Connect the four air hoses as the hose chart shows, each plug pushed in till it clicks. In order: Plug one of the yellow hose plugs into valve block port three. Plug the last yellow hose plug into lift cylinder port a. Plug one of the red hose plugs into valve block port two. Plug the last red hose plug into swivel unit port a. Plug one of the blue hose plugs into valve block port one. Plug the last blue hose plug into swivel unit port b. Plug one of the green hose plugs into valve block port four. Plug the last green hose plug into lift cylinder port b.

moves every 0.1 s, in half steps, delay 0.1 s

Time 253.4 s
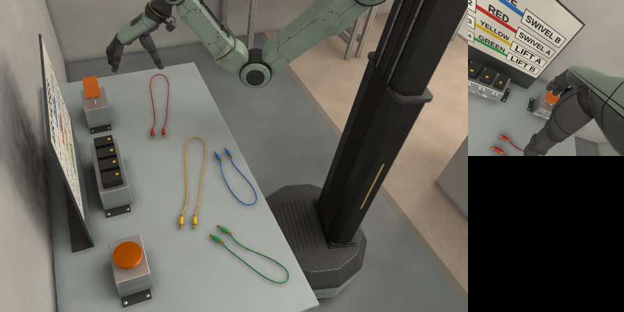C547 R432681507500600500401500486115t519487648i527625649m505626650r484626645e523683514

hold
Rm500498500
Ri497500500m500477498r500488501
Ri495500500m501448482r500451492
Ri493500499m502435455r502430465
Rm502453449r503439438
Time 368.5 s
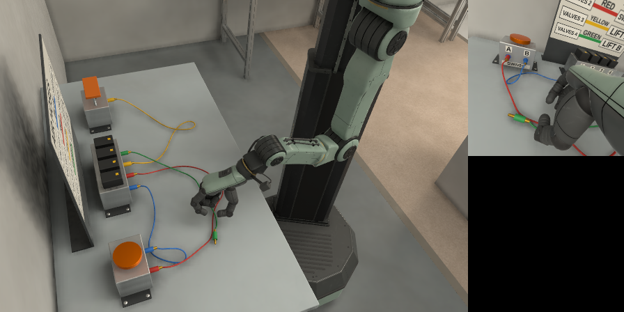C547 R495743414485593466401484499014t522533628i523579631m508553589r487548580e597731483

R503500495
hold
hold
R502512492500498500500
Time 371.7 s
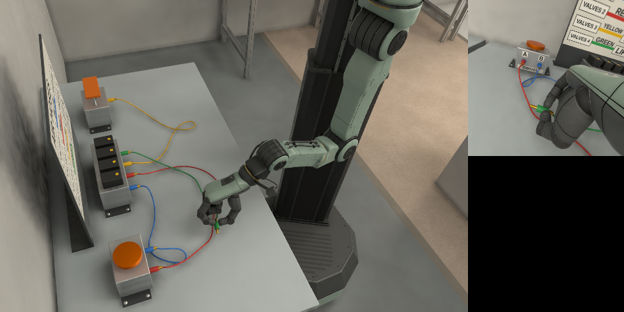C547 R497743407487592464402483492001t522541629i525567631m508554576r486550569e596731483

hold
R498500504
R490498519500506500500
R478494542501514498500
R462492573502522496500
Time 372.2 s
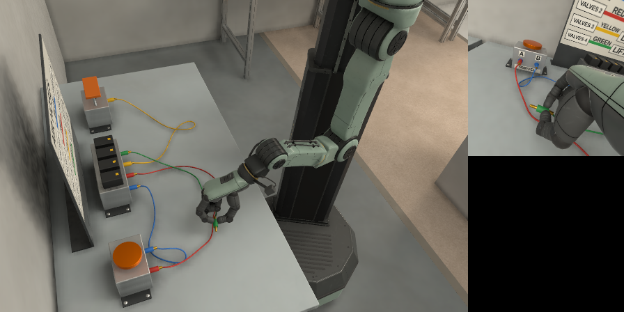C547 R495743410486592465402483495001t522541629i525567631m508554576r486551567e596731483

R447490596500528496500r500501500
R441488607500532496500
R440486609500534496500t501507497i501493496
R439488608502534496500t501508496i502492495
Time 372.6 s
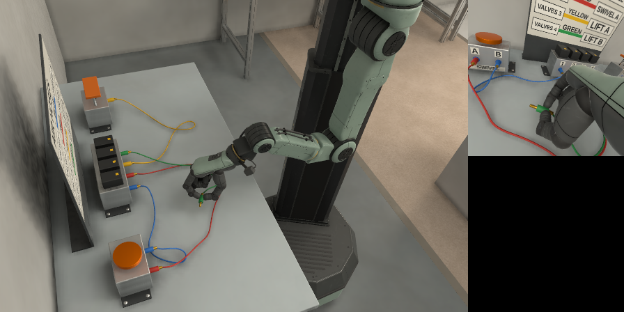C547 R483740431482593467402487516000t522541629i525567631m508554576r486552567e594731482

R439492608502534496500t501510496i502491495
R437496607499536497500t501511495i502490494
R434502608499536497500t501512495i502488494
R432502607500534496500
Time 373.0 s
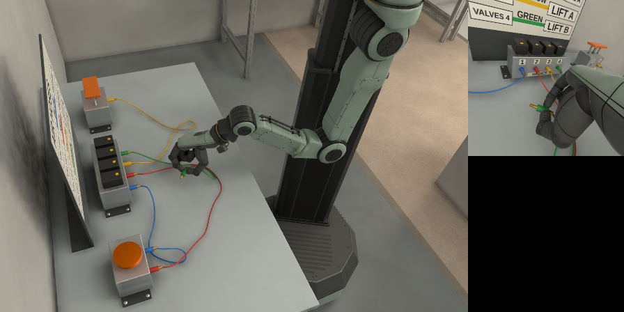C547 R469739455477593471409491541000t523541629i525567631m508554576r486552567e586730480

R433502605502534496500i502488493
R433502605501534498500
R432504607499534497500
R432504607499534497500
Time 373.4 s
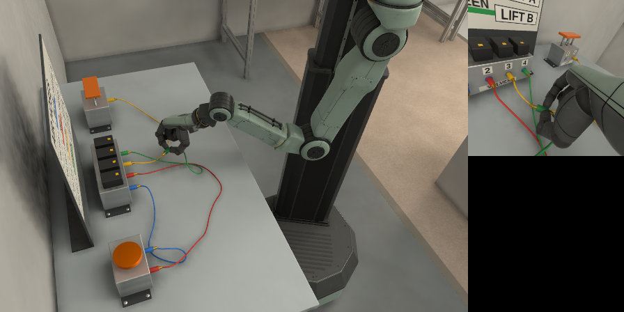C547 R453740478474594476422494562000t522541629i525566632m508554576r486552567e574728481

R433502605499534497500
R432502604499536497500
R431502606499536497500
R432502607498534499500
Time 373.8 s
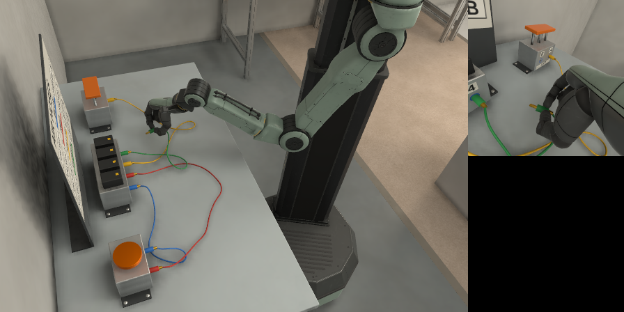C547 R438741501471594481441498581000t522541629i525566632m508554576r486552567e557723484

R433502605498534499500
R431506597498532499500
R430510585498528499500
R432512561500522500500
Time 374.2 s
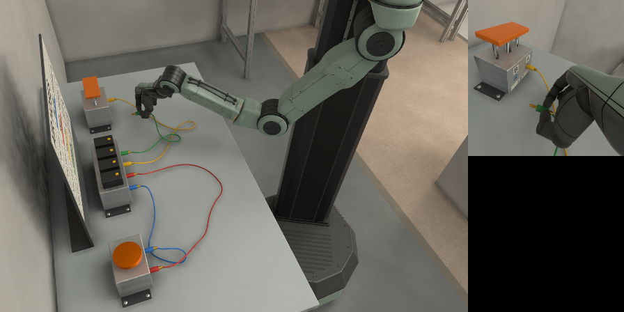C547 R423743524469594486462502592000t522541629i525567632m508554576r486552567e540713491

R437510534502514501500
R454506514502508501500
R471502498
hold
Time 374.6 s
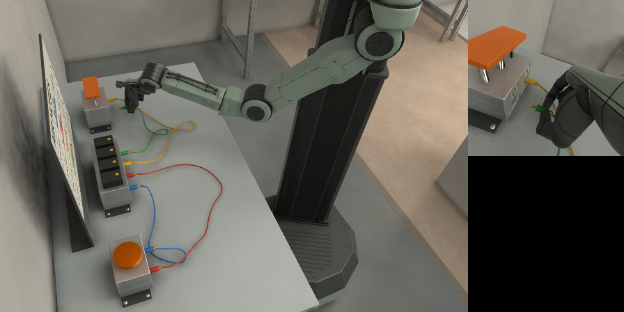C547 R411745531469594488471502596000t522541629i525567632m508554576r486552567e526702495

R496498498t501510495i501490494
Rt501506497i500493496
Rt501505497i501494496
hold
